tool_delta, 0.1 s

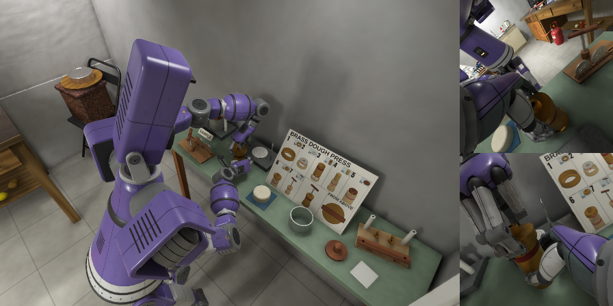R 34 955 900, -13 53 84, 99 0 16, 54, tips 15 13 124, 23 82 125, 6 82 125, -10 43 56. L 34 879 904, 2 100 -1, 82 -1 58, 64, tips 16 -7 125, 24 -87 126, 7 -86 125, -10 -43 56. Base. Camera 1854, -1 71 70, 100 1 0

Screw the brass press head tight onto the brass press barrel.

R500500500500500500485t503538490i498480497m500480495r500499500 L499500500500501500487t500501500i500499500m500499500r500500500 B500500500
